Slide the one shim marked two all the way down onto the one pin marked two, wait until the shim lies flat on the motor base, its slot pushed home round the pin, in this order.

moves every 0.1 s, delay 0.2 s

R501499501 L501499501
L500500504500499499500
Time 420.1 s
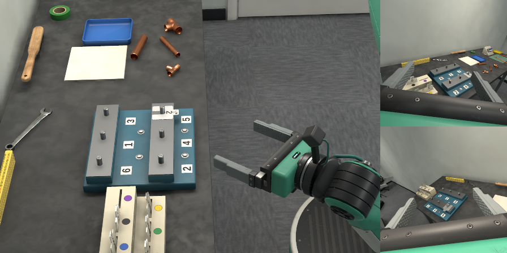C541 R513665604433515427428511569110e578720706 L514682453421507561561505579110e604754444

L498502510499498498500
L495506520498496495500
L491510531498494492500
L488513539497492490500
L487514543497491490497e496496496
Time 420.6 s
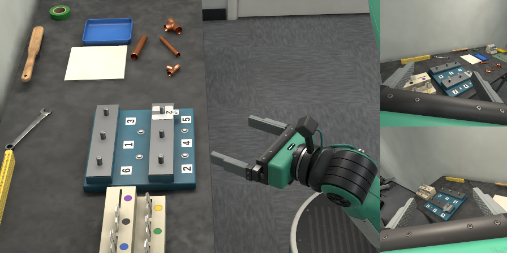C541 R513665604433515427428511569110e578720706 L511685461418515556557502582110e606754444

L487515546497490489500e488494495
L486515546497490488486e481490492
L487515546497490488500e472486492
L487514546497491489488e462485497
L487514546497491489500e454486503
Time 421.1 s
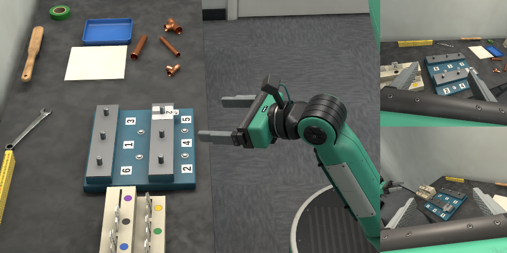C541 R513665604433515427428512569110e578720706 L503694486415536539541497591095e598750441

L487515546496490488487e446488513
L488516546496490488500e443492524
L489516546497491488488e445492529
R502499500 L490518546497491488500e449482522
L490519545497491488491e452473515
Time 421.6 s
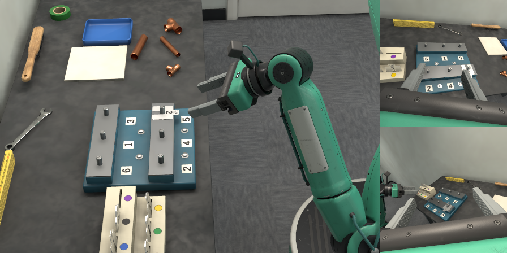C541 R513665604433515428428512569110e578720706 L495704511420556521522495597058e571744449

L491521543497491488500e455471516
L492525542497491488500e459473520
L494529540497492489500e466476519
L497532536498493491500e473478515
L500531528499496494500e482482507
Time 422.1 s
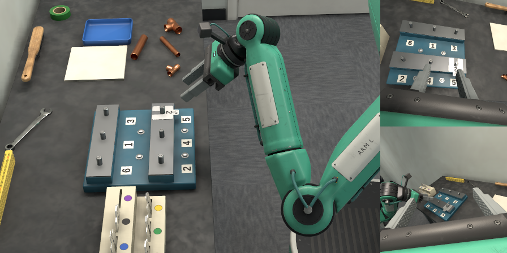C541 R513665604433515428428512569110e578720706 L489717534432573503503499600049e547730459

L502530518500498497500e491486499
L503524509500500498500e496489494
L503516503e499493494
L503508501e500494495
L502503501501500500500e499493495
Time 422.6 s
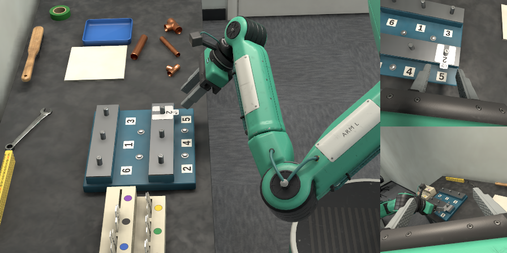C541 R513665604433515427428512569110e578720706 L489731543436577498498501600049e542722460

Le498493497
hold
hold
hold
hold
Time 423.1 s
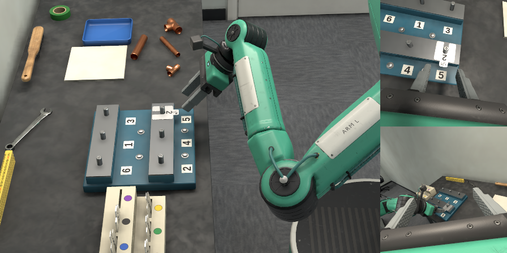C541 R513665604433515427428512569110e578720706 L490732544436577499498500600049e541720458

hold
L502499499
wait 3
L498504500e499495497
L494511500e498490494
L491516499e500495495
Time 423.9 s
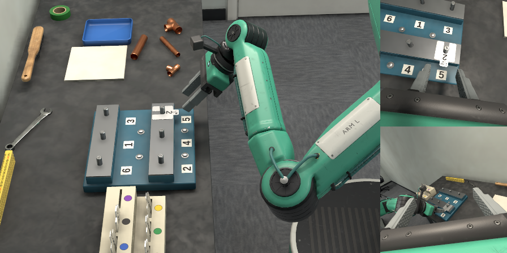C541 R513665604433515427428512569110e578720706 L489733544436577499498500600049e541719458

L489517499
L491512499500501500500
L495507499
L498503499
L500501500
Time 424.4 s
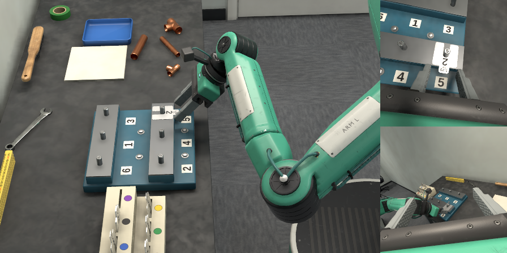C541 R513665604433515427428512569110e578720706 L484741543436577499499500600049e542719456

hold
L501499500500500500460
L501499499500500500460
L501499499500500500460
L501499500500500500474
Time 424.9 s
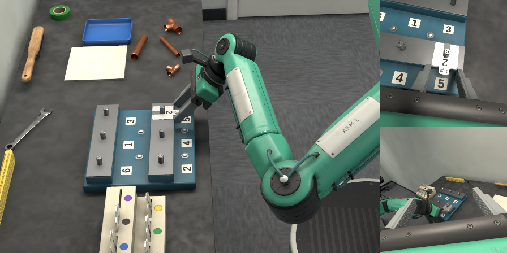C541 R513665604433515427428512569110e578720706 L484741544436577499499500600026e542719456

hold
hold
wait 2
L501494499
L502488499
L502481500
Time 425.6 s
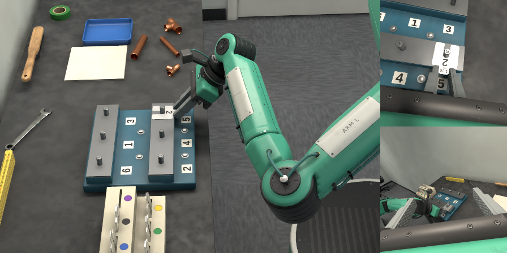C541 R513665604433515427428512569110e578720706 L484741544437577499499500600019e541719456

L503477498
L503479487
L502484474500499500500
L502491462
L502496456
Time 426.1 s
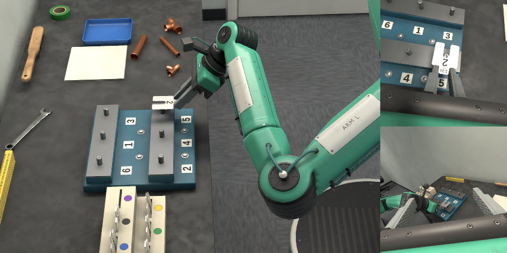C541 R513665604433515427428512569110e578720706 L485731540437577499499500600019e542714452

L502499453500499501500
L502499453
L501499454
L502500458
L502502466500499500500e525486475
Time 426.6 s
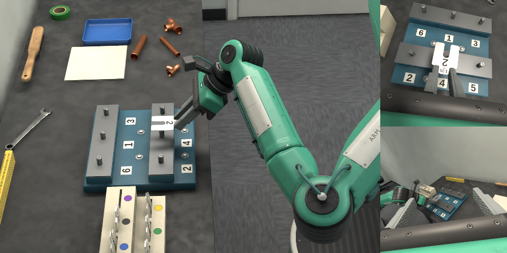C541 R513665604433515427428512569110e578720706 L486730516436577498497500600019e558708432

L501505474
L500507485
L501507493
L501504498
L501501500
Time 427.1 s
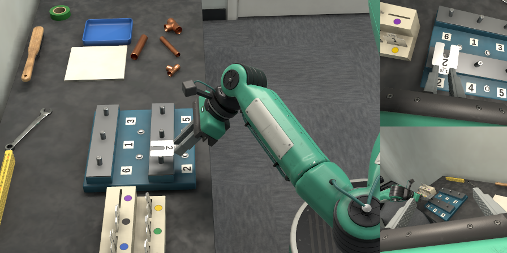C541 R513665604433515427428512569110e578720706 L486733501436577498497500600019e568704423

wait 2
L501499500
L501500500
L502502501
L502504501
L502506501500501500500
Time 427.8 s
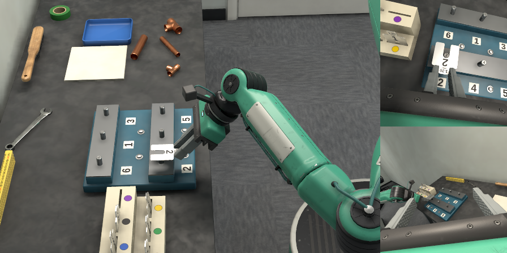C541 R513665604433515427428512569110e578720706 L486734501436577498497500600019e568705423

L501507501
L501508500
L500509500
L500509500
L500508500
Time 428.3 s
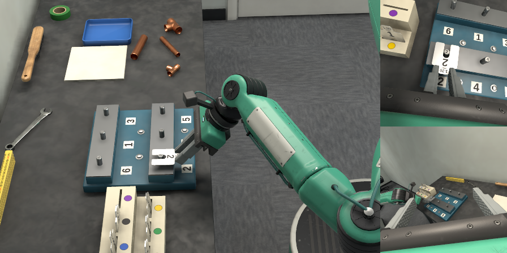C541 R513665604433515427428512569110e578720706 L486739501436577498498500600019e569706423

L499505500
L498501500
L498500500
hold
L500500500
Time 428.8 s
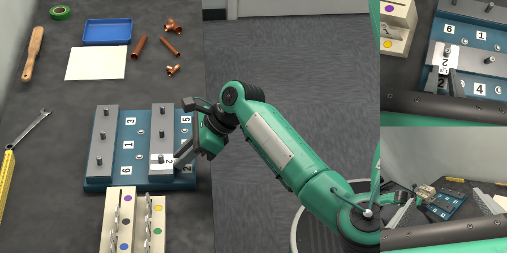C541 R513665604433515427428512569110e578720706 L485741501436577498498500600019e569707424

hold
hold
L500500500500500500529
hold
hold
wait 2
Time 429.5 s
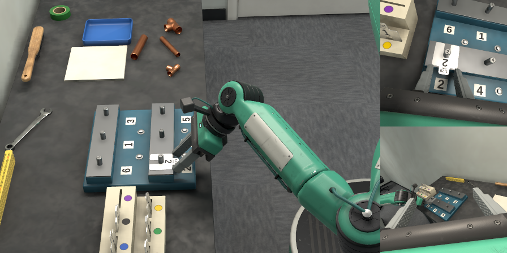C541 R513665604433515427428512569110e578720706 L484742501436577499498500600048e569707424

hold
L503496500
L506493500
L510487501
L514480501
L518473500
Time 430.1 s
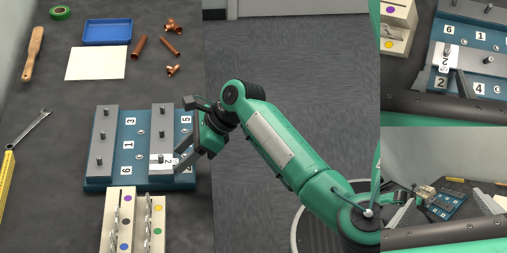C541 R513665604433515427428512569110e578720706 L487739501436577499498500600048e569706423

L522465500
L524462501
L522463501
L518469501
L512479500e497489500
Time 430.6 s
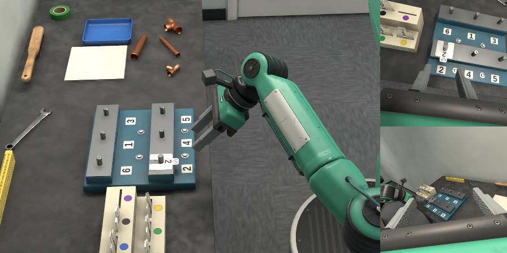C541 R513665604433515427428512569110e578720706 L498721502436577499498500600048e571700420

L507488500
hold
L501498500
hold
hold
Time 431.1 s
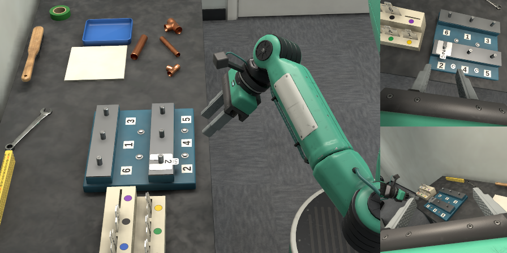C541 R513665604433515427428512569110e578720706 L501715501436577498498500600048e570696419

hold
hold
L501499501
hold
hold
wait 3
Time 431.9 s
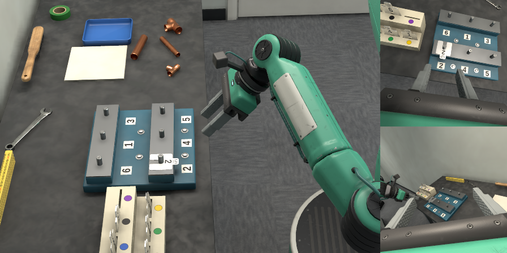C541 R513665604433515427428512569110e578720706 L501715502436577498498500600048e570697420

hold
hold
hold
hold
hold
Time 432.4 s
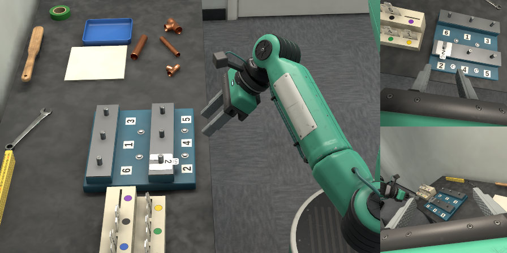C541 R513665604433515427428512569110e578720706 L501715502436577498498500600048e570697420

hold
hold
hold
hold
hold
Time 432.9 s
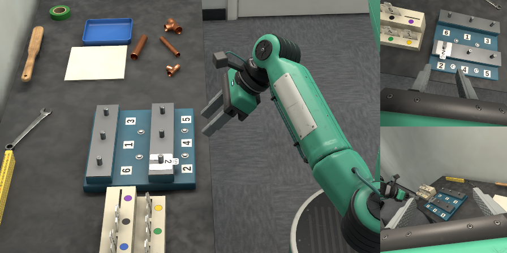C541 R513665604433515427428512569110e578720706 L501715502436577498498500600048e570697420

hold
hold
hold
hold
hold
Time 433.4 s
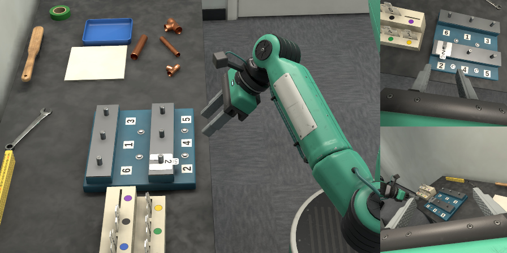C541 R513665604433515427428512569110e578720706 L501715502436577498498500600048e570697420

done
